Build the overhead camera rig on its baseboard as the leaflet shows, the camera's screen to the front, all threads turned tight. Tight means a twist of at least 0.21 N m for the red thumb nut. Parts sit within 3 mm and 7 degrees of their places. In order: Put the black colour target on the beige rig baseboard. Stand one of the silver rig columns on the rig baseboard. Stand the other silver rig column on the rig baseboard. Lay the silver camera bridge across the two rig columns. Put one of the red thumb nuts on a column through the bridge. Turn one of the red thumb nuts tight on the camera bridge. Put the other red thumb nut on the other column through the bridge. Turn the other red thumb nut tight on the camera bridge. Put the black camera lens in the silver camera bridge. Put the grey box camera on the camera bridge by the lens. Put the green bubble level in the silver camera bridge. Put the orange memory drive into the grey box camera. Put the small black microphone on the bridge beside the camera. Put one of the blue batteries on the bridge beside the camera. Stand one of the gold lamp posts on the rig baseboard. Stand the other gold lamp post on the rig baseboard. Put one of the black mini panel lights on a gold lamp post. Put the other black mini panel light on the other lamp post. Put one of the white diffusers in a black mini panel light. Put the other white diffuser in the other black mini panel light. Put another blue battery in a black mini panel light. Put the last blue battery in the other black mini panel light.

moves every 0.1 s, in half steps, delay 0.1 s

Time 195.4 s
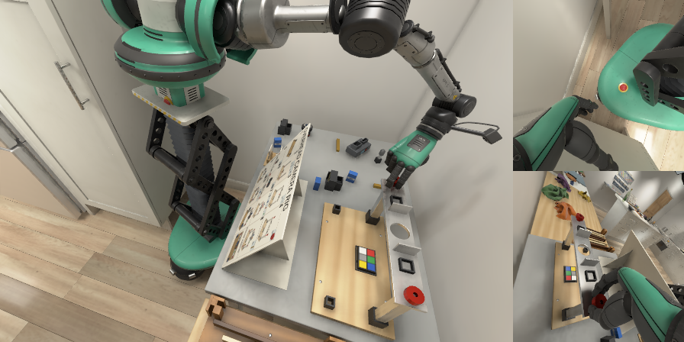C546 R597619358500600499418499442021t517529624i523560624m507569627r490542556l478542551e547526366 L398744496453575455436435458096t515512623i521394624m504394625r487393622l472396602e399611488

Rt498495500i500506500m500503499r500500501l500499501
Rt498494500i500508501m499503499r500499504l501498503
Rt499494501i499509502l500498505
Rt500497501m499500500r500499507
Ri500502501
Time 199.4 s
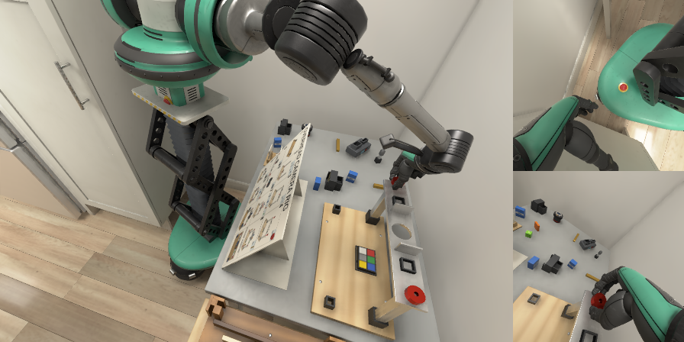C546 R596619360499600500552500586020t514530624i524563625m506568625r490540562l479539556e518525340 L398744496453575455436435458096t515512623i521394624m504394625r487393622l472396602e399611488

R501496497499608498500t503521493l500500498
R503496497499604498500t503520493m500488495r500500497l500501498
R504496499499604498500t502518494i498489496r500501497l500501498
R504496499499608498500t502517495i499490497m500489496l500501498e574430594
R501498497500610500500t501516495m500490496
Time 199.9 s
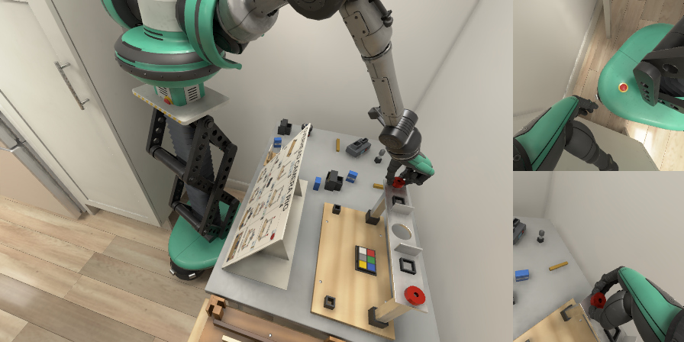C546 R597619360500600501600500508021t516530624i524564625m506568625r490540558l479540553e521505350 L398744496453575455436435458096t515512623i521394624m504394625r487393622l472396602e399611488

R499500498500612500500i499491497r499501499l500501499
R499500498500614500500l500501499
R499500498500616500500r500501499
R499500496500614500500r500501499
R497500497503614501500t501518494r500502499e530546501
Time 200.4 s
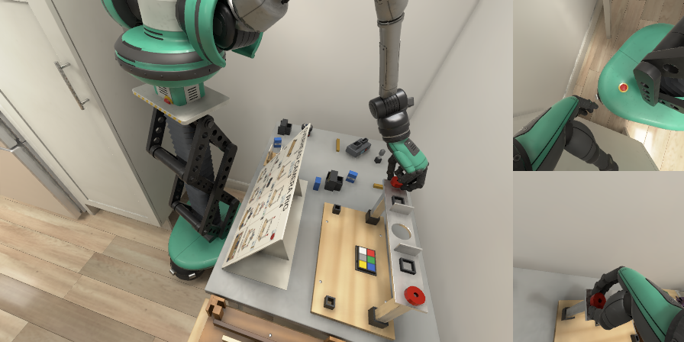C546 R597619359501600500560499420021t516529624i524563625m507568625r490542557l478542551e537499370 L398744496453575455436435458096t515512623i521394624m504394625r487393622l472396602e399611488

R497500497503614501500 Le496502495
R497500499503614501500
R497500499503614501500t502520494m499489496e529570491
R497500499503614501500t502517495i498492498m499491497
R498500501501602502500t501507498i499497499m500496499
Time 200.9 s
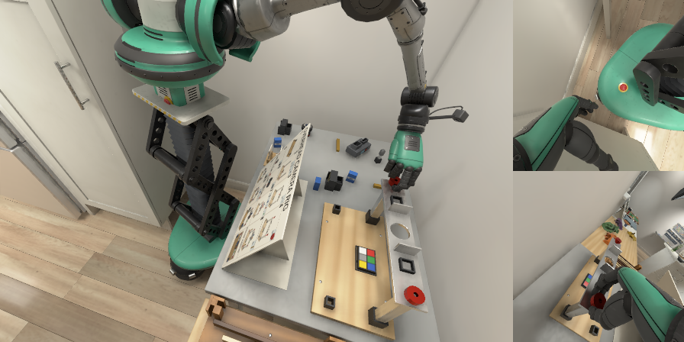C546 R597619359501600500465500406021t515529624i524563625m506568625r490543556l478542551e545513369 L398744496453575455436435459096t515512623i521394624m504394625r487393622l472396602e399611487

R496500501501584502500t500499500i500500499m501500500
R496500501500552500500t500498500i500501500m500501500
R498500501502522499500t500498500i500501500m500502500
Rt500498500i500502500m500502500
R501500502500500500500t500495500i500505500m500504500
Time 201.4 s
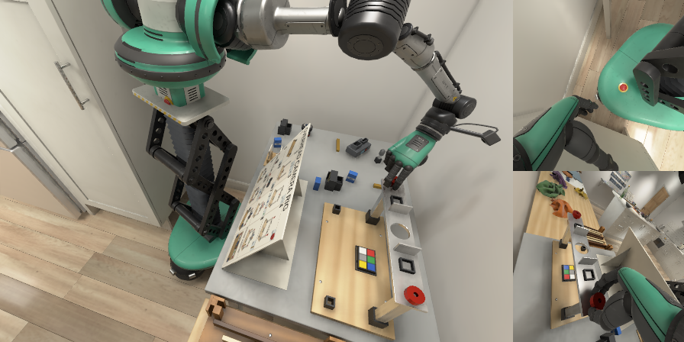C546 R596619359500600500417500444026t515527624i524565625m507570625r490543556l478542551e547527366 L398744496453575455436435458096t515512623i521394624m504394625r487393622l472396602e398611487

Rt499495500i500507500m500503500r500500503l500499501
Rm500501500r500499504l501498505
Ri499503500r500497507l500498504
Rr500498504
Rl501498503
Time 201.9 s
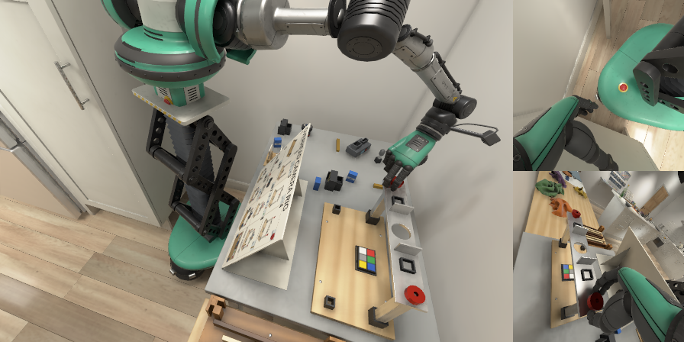C546 R597619359499600500417499444036t515522624i524572625m507573625r490542560l478540555e547527366 L398744496453575455436435458096t515512623i521394624m504394625r487393622l472396602e398611487

R500498500500488500500r500500502l501499503
R500498500500462500500
R500498500500432500500r500500502e496442517
R501498502497406499500r500500502l500500501
R501496502497392499500l500500501
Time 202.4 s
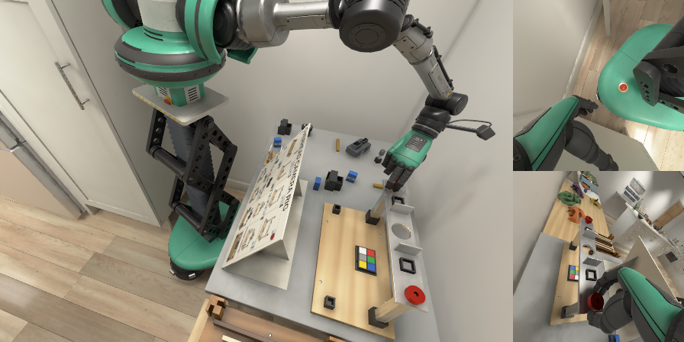C546 R597619359500600500434500425036t515521624i523572625m507572625r490541564l479538558e547521367 L398744496453575455436435458096t515512623i521394624m504394625r487393622l472396602e398611487

R499496503500388500500
R500498500500386500500r500499501l500501501
R500498500497386499500e474434521
R500498500497388499500
R498498501498390501500
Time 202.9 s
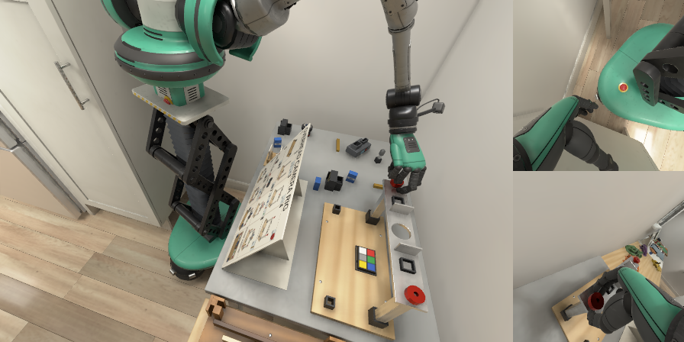C546 R597619359500600500526500403036t515521624i523572625m507572625r490540566l478539559e541503372 L398744496453575455436435458096t515512623i521394624m504394625r487393622l472396602e399611488

R498498501500390500500e457482457
R499498498500390500500 Le497502497
R499500498500390500500
R499502496499392498500
R499500498499394498500
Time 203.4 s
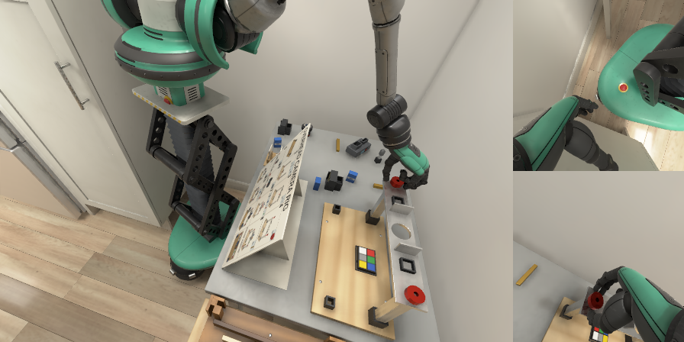C546 R596619359499600500595500468036t515521624i523572625m507572625r490540566l478539559e530499362 L398744496453575454436435459096t515512623i521394624m504394625r487393622l472396602e399611488

R501502497500396500500
R501502497500394500500
R504502499500390500500
R504500499500388500500
R504500499502388499500
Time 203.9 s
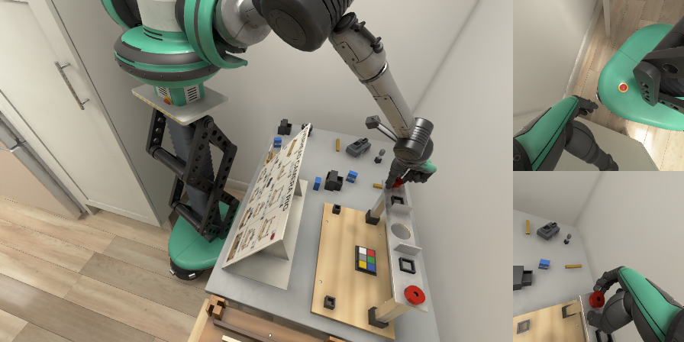C546 R596619359500600499575501567036t515521624i523572625m507572625r490540566l478539559e515522340 L398744496453575455436435458096t515512623i521394624m504394625r487393622l472396602e399611488

R502498499502388499500
R503498501500386500500
R503496503498388501500t500502500i500499500m500498500
R505496502501402502500t500504500i500496500m500495500
R503498503501420502500t500504500
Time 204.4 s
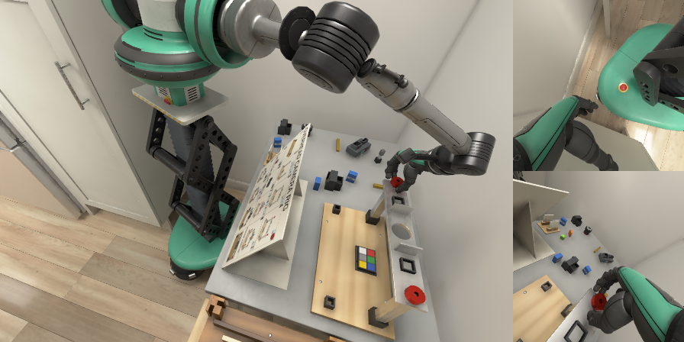C546 R596619359501600500494500600036t515521624i523572625m507572625r490540566l478539559e529533345 L398744496453575455436435458096t515512623i521394624m504394625r487393622l472396602e399611488

R503500503499450503500t500504500i500496500m500495500
R503500501498484501500t500501500i500496500m500495500
R503498501500524500500t500499500i500496500m500498500
R500498500500556500500t501500500i500498500e461482466
R499500498500584500500t501515497i499496499m499493497r500500499l501500499
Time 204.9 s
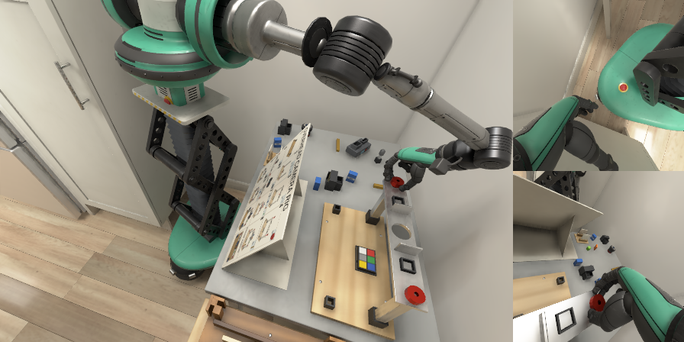C546 R596619359500600500462500593028t515524624i523566625m507567626r490540566l478539559e536537351 L398744496453575455436435458096t515512623i521394624m504394625r487393622l472396602e399611488

R502500499499604498500t503530491i499489497m499486494r500500497l501500497
R501500497499614498500t504539483i498483493m499480490
R502498499501616497500t503532486i499487495m499478490r500500497e421446464
R501498497501616497500t501528488m498476489r500500497l501500498
R503496497501616497500t500524491i499493498m498479492l501501498
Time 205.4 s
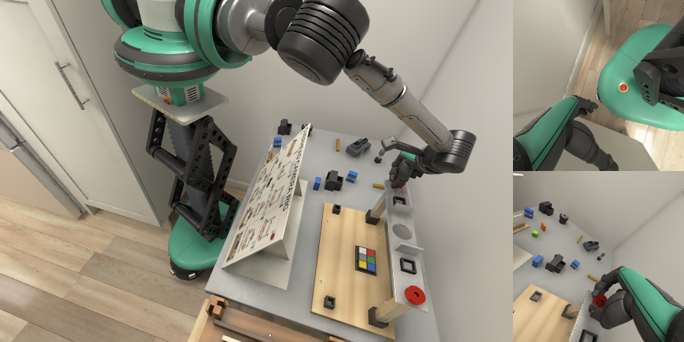C546 R596619360499600500546501589015t517533623i523558623m508568625r490540563l479539557e519526340 L398744496453575455436435458096t515512623i521394624m504394625r487393622l472396602e398611487

R502496495501610497500t499520493i499496499m498482494r500500497l500500498
R503496492499602498500t498515495i499498500m500483495r500500497l500500498
R504496494499600498500t497510497i499499500m499485495l500500498
R503496492500602500500t497505498i499501500m500487495r500501497l500501498
R501498491500606500500t496501499i500504501m500489496l500501498e574442595
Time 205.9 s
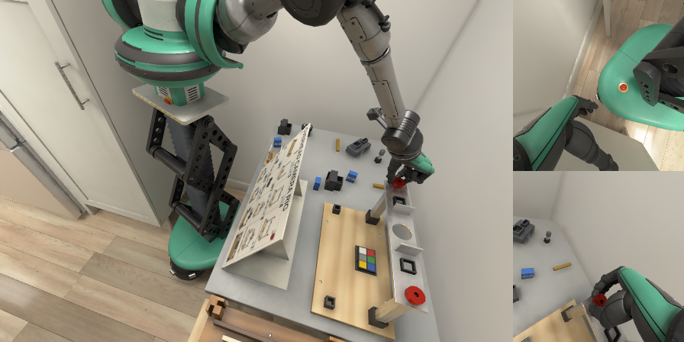C546 R597619361500600501599500516016t517534623i523559624m506569627r490540559l479540554e520507348 L398744496453575454436435459096t515512623i521394624m504394625r487393622l472396602e398611487

R499500492500612500500t496500500i500505501m500490497e573462598
R499502492498616501500t496503499i500502500m499487495r500501499l500501499
R497504493498616501500t497510497i499497499m499487495r499502499
R497502493500616500500t497514496i499495499m499489496
R496502495501614502500t498517495i499495499m499490496
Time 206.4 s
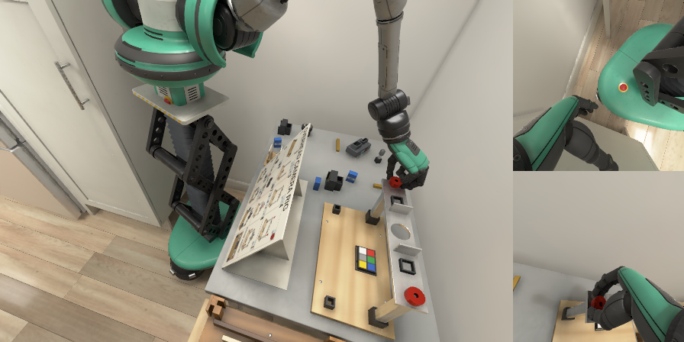C546 R597619360501600500561499420020t516528624i523561624m507565625r490542557l478541551e538499371 L398744496453575455436435459096t515512623i521394624m504394625r487393622l472396602e399611488

R495502498501614504500t498517495m499489495r500501499
R493502498503614503500t498516495
R494502500503614501500t497513496e531568492
R494502502501614502500
R493502505501610502500t498507498i500499499m499492497e523574493
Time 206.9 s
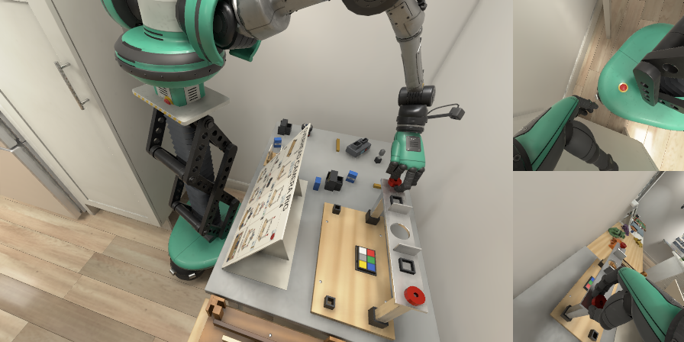C546 R597619359501600500475500403018t516530624i522559624m508567626r490543556l478541551e544511369 L398744496452575455436435458096t515512623i521394624m504394625r487393622l472396602e399611488

R493502505503594501500t500501500i500499500m500498500
R495502504502570499500t500499500i500501500m500501500
R496502506502538499500t499498500i500501500
Rt499498500i500502500m500501500
Rt499497500i499502500m500502500
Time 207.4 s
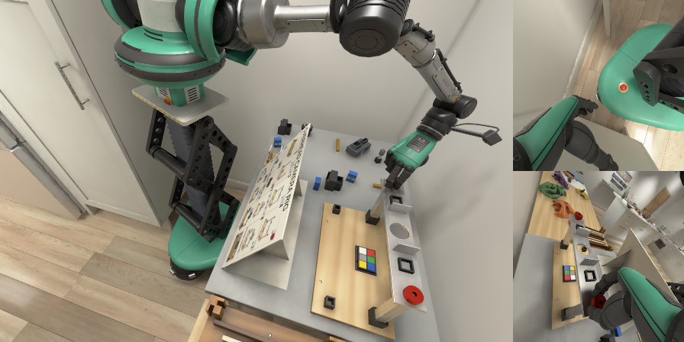C546 R596619359500600500417500444023t518528624i523561624m508569626r490543556l478541551e548526367 L398744496453575455436435458096t515512623i521394624m504394625r487393622l472396602e398611487

R500500504t498494500i499507500m499504499r500498502l500499502
Rt497493500i500509501r500499504l501497503
Ri500509501m499502499r500497505l501498505
Rt499499500i501505501m499500500r500499506
R502500499500498500500i501501500
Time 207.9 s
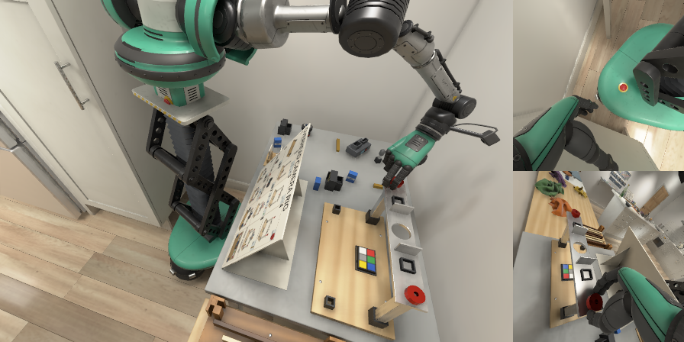C546 R596619360500600500417500444037t515521624i523572625m507573625r490540560l479539555e548526367 L398744496453575455436435458096t515512623i521394624m504394625r487393622l472396602e398611487

R502500499500476500500r500501503l500500502
R502500499500446500500i500499500r500500502l500500502
R501498502497416499500r500500502
R501496502497398499500r500500502l500500502
R499496503497390499500e480420521
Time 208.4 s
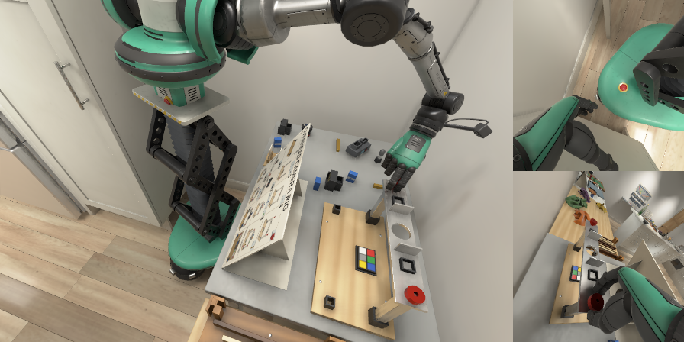C546 R597620359500600500440500420036t515522624i524572625m506572625r490540565l478539558e547519368 L398744496453575455436435458096t515512623i521394624m504394625r487393622l472396602e398611487

R498496501500388500500
R500498500498386501500
R502500499498386501500
R500500500497386499500
R497498499500386500500e459470473
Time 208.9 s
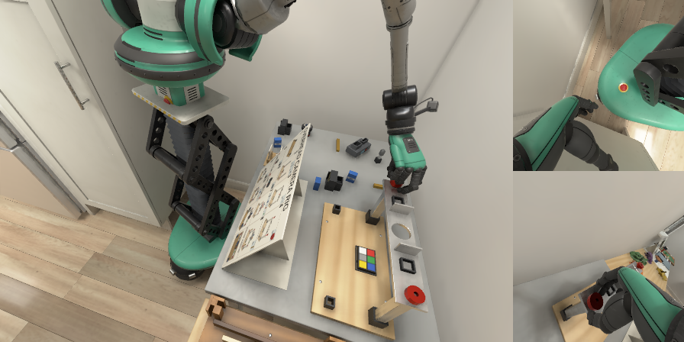C546 R597619359500600499535499406036t515522624i524572625m506572625r490540566l478539559e541502372 L398744496453575455436435458096t515512623i521394624m504394625r487393622l472396602e399611488

R497498499500388500500
R499498498500392500500
R499500498500394500500
R501502497499396498500
R500502496499398498500
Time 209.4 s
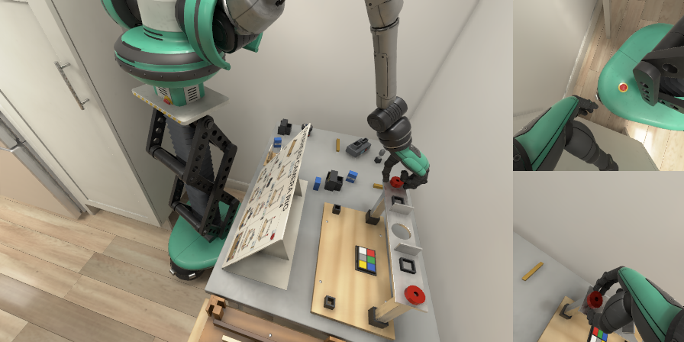C546 R596619359499600500597501477036t515522624i524572625m506572625r490540566l478539559e528500359 L398744496453575455436435459096t515512623i521394624m504394625r487393622l472396602e399611488

R500502496500398500500
R503502497500396500500e461586440
R504502500502392499500
R506500500502388499500
R506498500500386500500i500499500
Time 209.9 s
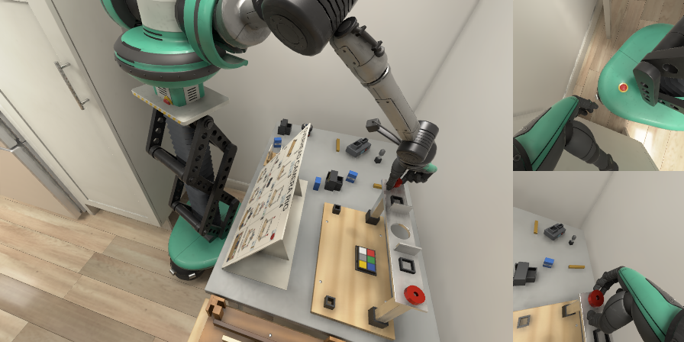C546 R596620359500600500569500572036t515522624i524573625m506572625r490540566l478539559e517522340 L398744496453575455436435458096t515512623i521394624m504394625r487393622l472396602e399611488

R504498500500386500500
R503498503500388500500
R503498503501394502500t500503500i500496500m500499500
R504496505501408502500t500509500i500490500
R504498505499430503500t500511500i500489500
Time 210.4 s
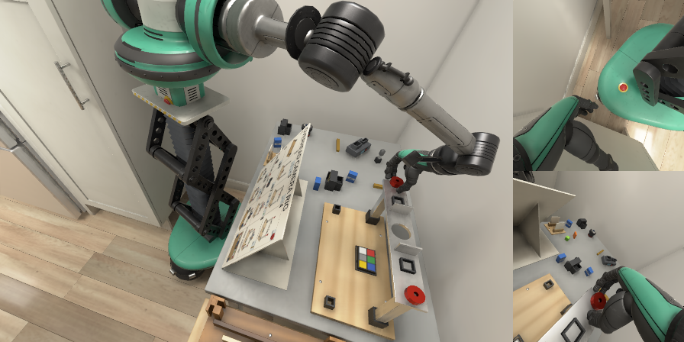C546 R596619359500600500487500599035t515522624i524571625m506572625r490540566l478539559e531533347 L398744496453575455436435458096t515512623i521394624m504394625r487393622l472396602e399611488

R503500501498464501500t500509500i500495500
R503500501500498500500t500502499i500498499m500498499
R503500503500534500500t501517494i499492497m500490497r500500498l501500498
R503500503500564500500t502530487i497484494m500483494r500500497e457478463
R503498501499588498500t504537483i497482493m499482493l501501497
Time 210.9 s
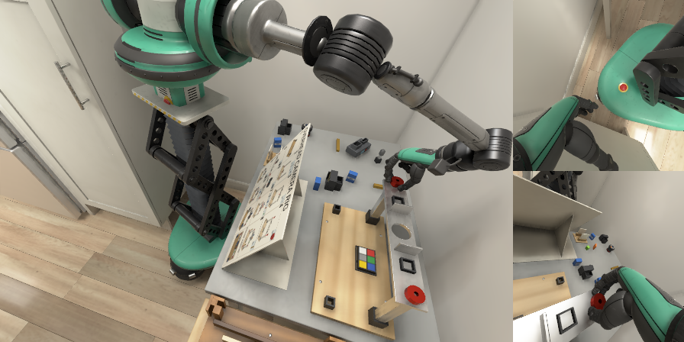C546 R596619359499600500471500596021t516529624i524562625m506569625r490540565l479539559e534535349 L398744496453575455436435458096t515512623i521394624m504394625r487393622l472396602e399611488

R502498499501602497500t502530488i498487495m499485495r500500497
R502498499501608497500t501524491i499491497m499487496r500500497l501500497
R503498497502608499500t500523491i498491497m500485495l500500498
R503498497500608500500t500527488i498489496m500482493r500500497l500500498e444444483
R504498494499608498500t501530486i497487495m500480492l500500498
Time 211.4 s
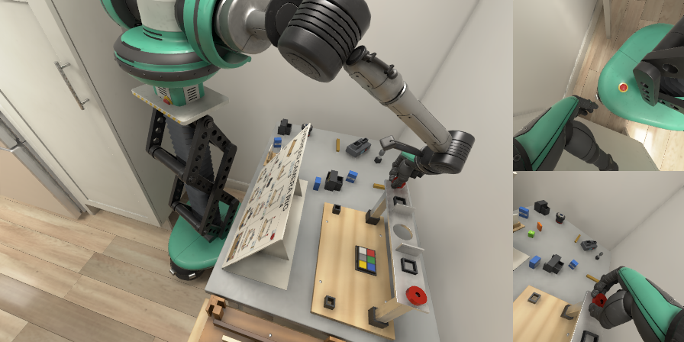C546 R596619360499600501557500582016t517534623i524558624m506569625r490540561l479540555e517522340 L398744496453575455436435458096t515512623i521394624m504394625r487393622l472396602e399611488

R504498494499606498500t501532484i497486494m500479491r500501497l500501498
R502498493499606498500m499479491l500501498
R503496492499604498500t501531485r500501498l500501498
R503496490499604498500t501532485i497484494m498476490
R501500491498606501500r499501499l500501499
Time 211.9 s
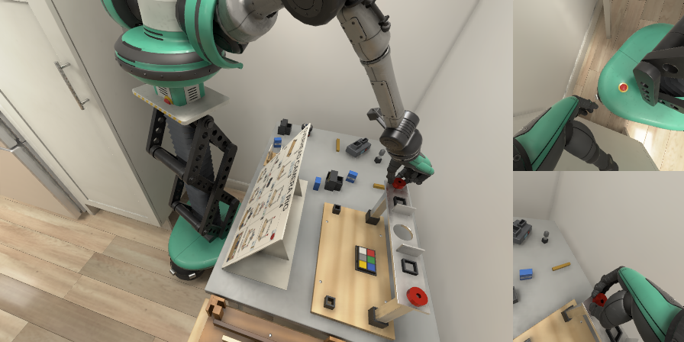C546 R597619361501600502600499504014t517535623i523558624m506570625r490541557l478541552e523503352 L398744496453575454436435459096t515512623i521394624m504394625r487393622l472396602e399611488

R496502491498602501500
R494504491499590503500
R496506489499570503500t500531486i499487495m501479491r500501499
R496506489499540503500t500530487i499489496m501480492
Rt499529487i499491496m500481492r500501499
